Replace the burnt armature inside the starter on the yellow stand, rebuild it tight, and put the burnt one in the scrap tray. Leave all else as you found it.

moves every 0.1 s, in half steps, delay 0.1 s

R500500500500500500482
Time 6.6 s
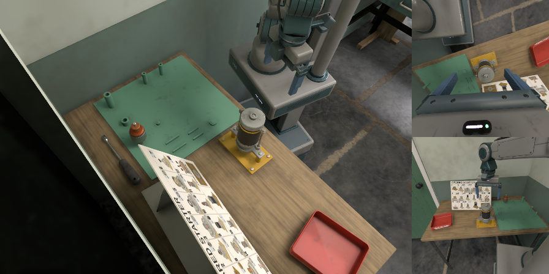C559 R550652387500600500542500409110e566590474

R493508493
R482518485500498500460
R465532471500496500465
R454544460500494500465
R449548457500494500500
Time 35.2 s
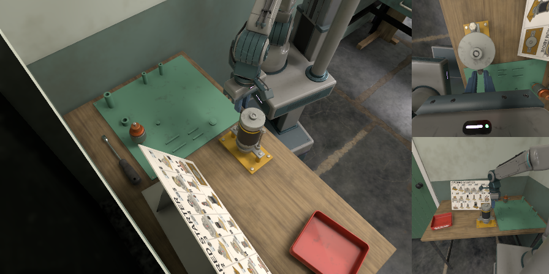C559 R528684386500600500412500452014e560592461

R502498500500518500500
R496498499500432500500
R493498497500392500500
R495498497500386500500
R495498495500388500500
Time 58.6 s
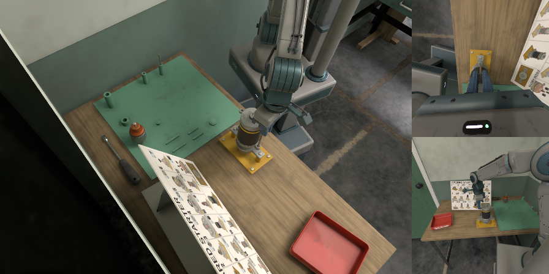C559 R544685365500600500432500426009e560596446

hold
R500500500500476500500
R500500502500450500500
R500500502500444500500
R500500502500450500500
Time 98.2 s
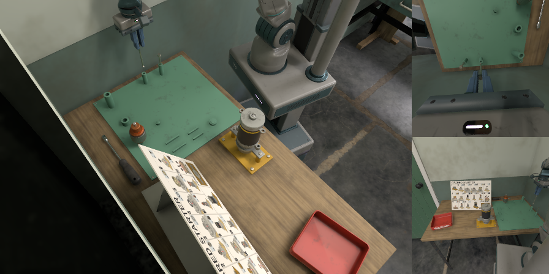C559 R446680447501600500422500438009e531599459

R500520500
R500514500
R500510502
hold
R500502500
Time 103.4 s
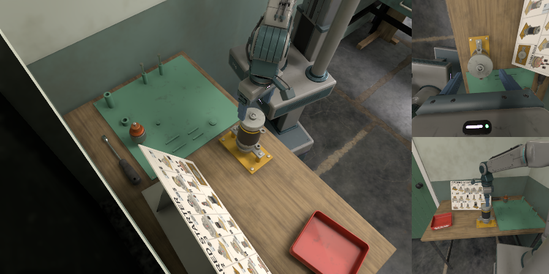C559 R535673376500600500421500438086e560593458

R502514498
R500510498
R500506500
hold
hold
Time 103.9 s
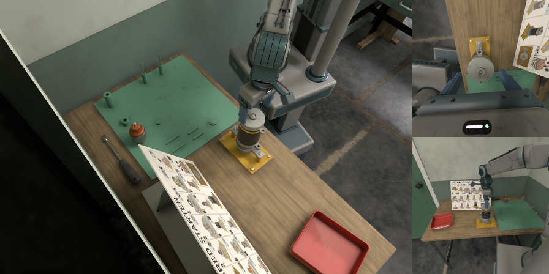C559 R536676375500600500421500438086e560593457

R500500500
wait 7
R498518500500502500500
R498536500500504500500
R498540498
R500534500
R500528502
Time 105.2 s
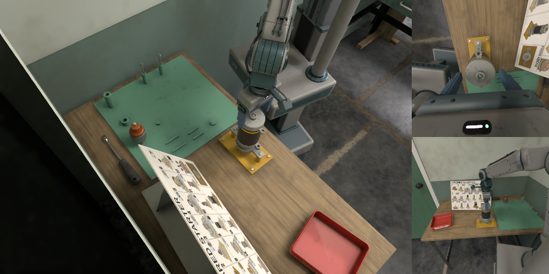C559 R536682375500600500420500440086e560594455

R500518500
R500510500
hold
hold
R500498500500500500460
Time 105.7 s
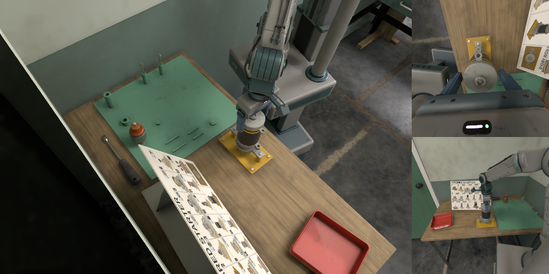C559 R536687375500600500420500440086e559594453

R500498500500500500460
R500500500500500500460
R500500500500500500490
R500500500500500500490
R500500500500500500490
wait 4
R500490500
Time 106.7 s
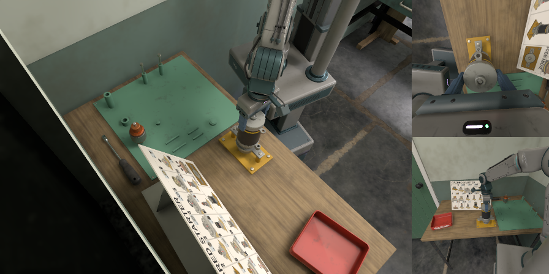C559 R536687375500600500420500440071e559594453

R500478500
R500466500
R498464502
R498476500
hold
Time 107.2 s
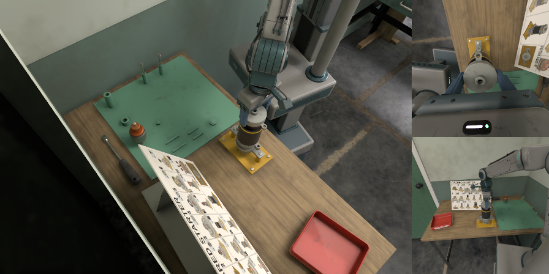C559 R536680375500600500420500440071e560593455

hold
hold
hold
R499482506
R494466515
R483472539
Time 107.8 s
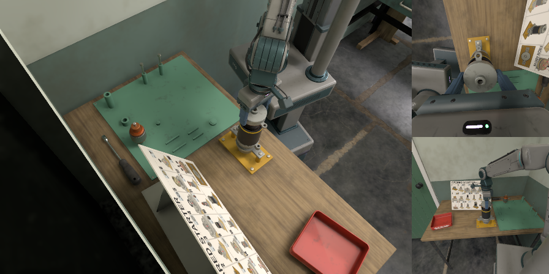C559 R535679376500600500420500440071e560593456

R472492561
R468510569
R469522567500498500500
R475530552
R483532539
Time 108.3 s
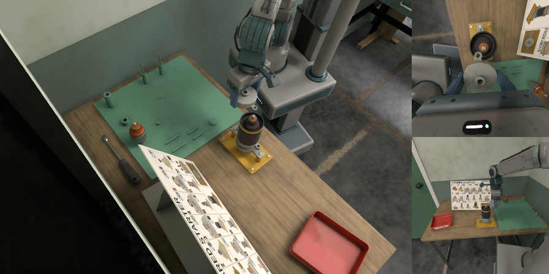C559 R529678390500600500421500439071e562591468

R486532530
R486532530
R486532530
R486532528
R488532528
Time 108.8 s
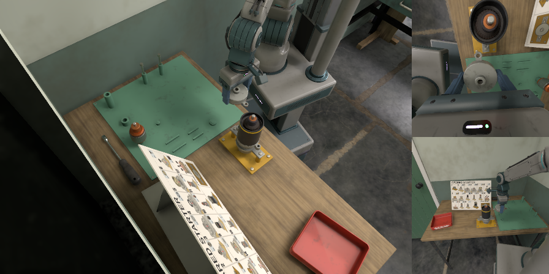C559 R525687400500600500421500439071e562591471

R488532528502498500500
R488530526
R487532524
R489532524
R491532522
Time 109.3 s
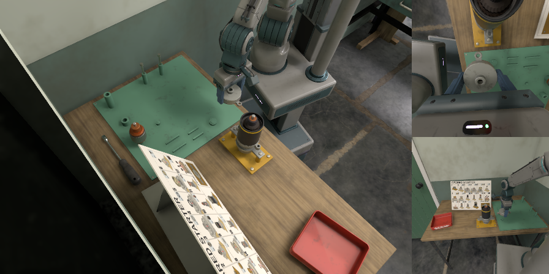C559 R521696407500600501421501438071e561591470

R493532519
R493532519
R492532517
R492532515
R494532513
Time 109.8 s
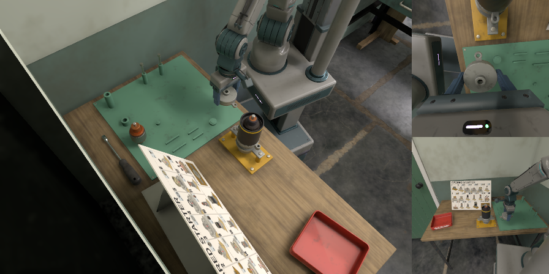C559 R519705412500600501421501438071e559591468

R494532513
R494530513
R494532513
R494532513
R494532511
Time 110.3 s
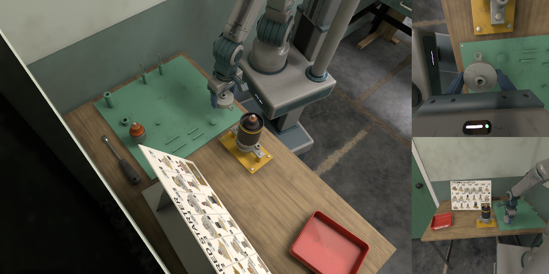C559 R517714416500600501421501438071e556592463

R496532513
R496532513e490506475
R496530511
R497526507
R497522505
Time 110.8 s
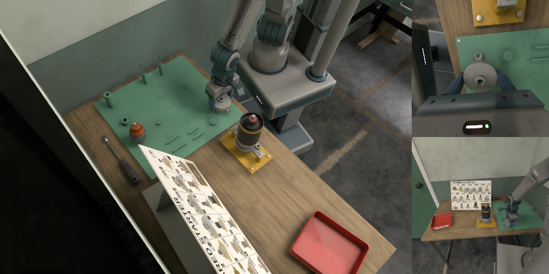C559 R516723419500600501421500438071e553594457

R498516502
R500508502
hold
hold
R502504500500500500514
hold
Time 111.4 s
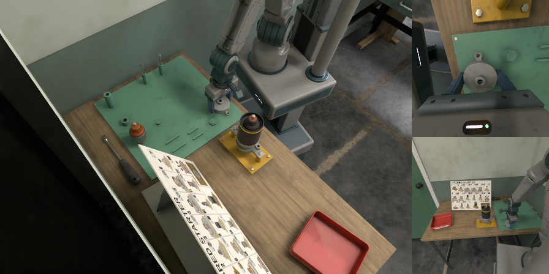C559 R515727420500600500421500438071e551595454

hold
hold
R500486502
R498466500
R500440498
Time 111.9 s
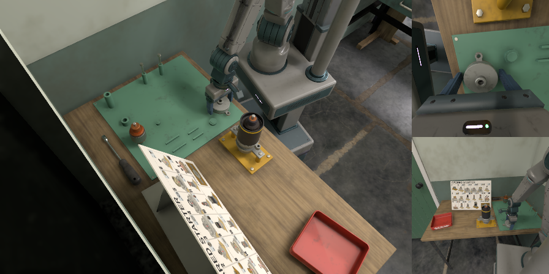C559 R516726420500600501421500438085e551595455

R503418493
R506406487500496500500
R509404480500494500500
R511404476500492500500
R512404474500490500500
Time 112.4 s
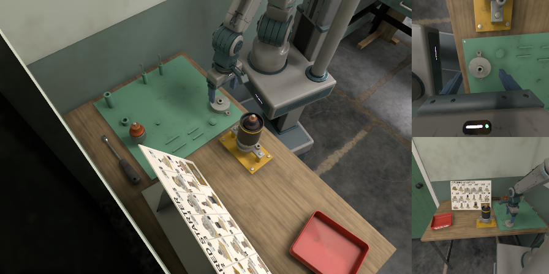C559 R517704417500600500423500437085e560591471

R516406469500490500500
R519408461502488500500
R523418450502486498485
R529434433500486498500
R535454420500486500479
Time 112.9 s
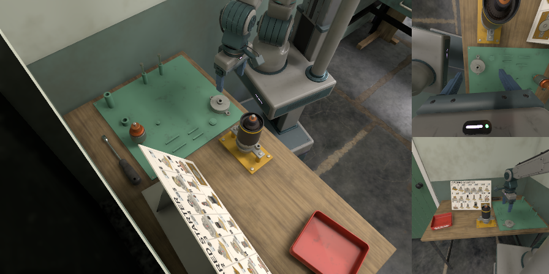C559 R521679407500600500430500429072e565590478

R542474413500488500500
R544488411500490500483
R540494411500490500500
R533500424500492498491
R526506444
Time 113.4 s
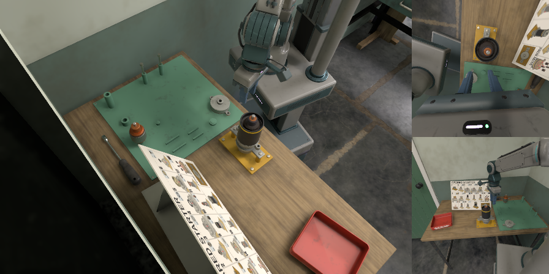C559 R532672384499600501438500421034e561591464

R517510467498498500500
R508514485
R501516496
R500514498
R500508498
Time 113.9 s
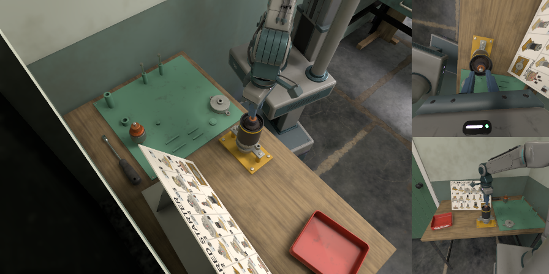C559 R536675376500600500440500420025e560593457

R500504500
hold
hold
R500500500
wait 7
R500512500
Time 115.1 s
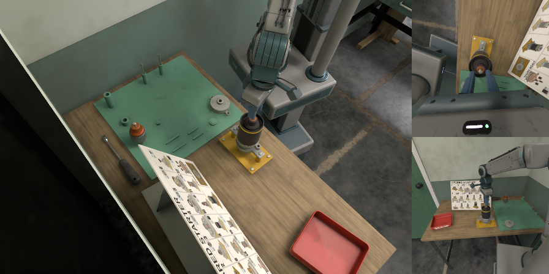C559 R536676375500600500440500420025e560593457

R498524500
R498528500
R498526502
R500520500
R500514500
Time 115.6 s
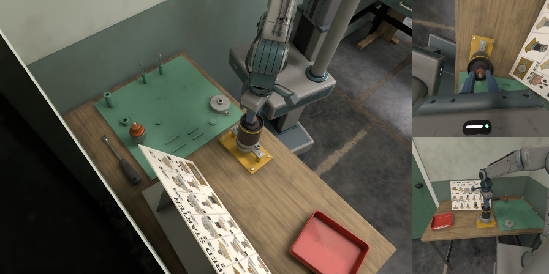C559 R536682376500600500440500420025e560593455

R500506500
hold
hold
R500504500500500500494
hold
hold
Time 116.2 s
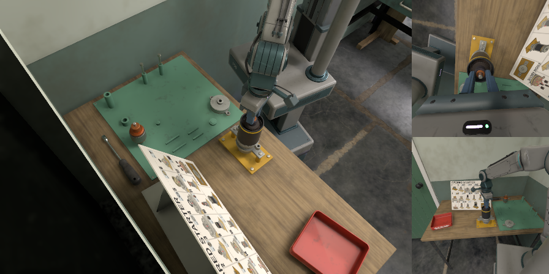C559 R536683375500600500440500420020e559593455

R500506500500500500494
hold
hold
hold
hold
hold
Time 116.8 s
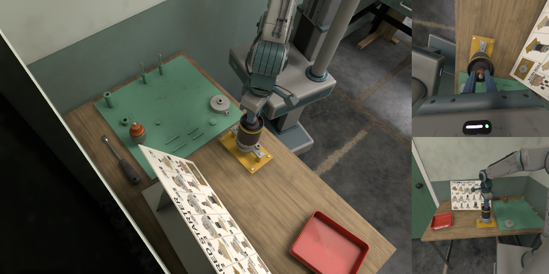C559 R536683376500600500440500420020e559593455

hold
R498516498500500500492
R498524500
R498526500
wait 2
R498524498
R500512498
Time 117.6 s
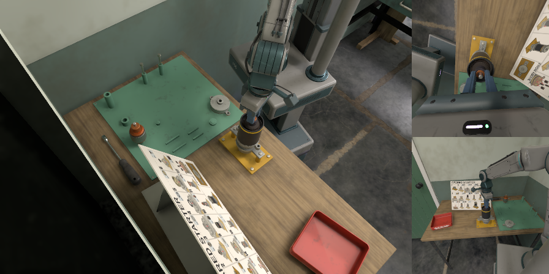C559 R536683376500600500440500420019e559593455

R500500498
R500494500
R498488500
R498486500
R500488500
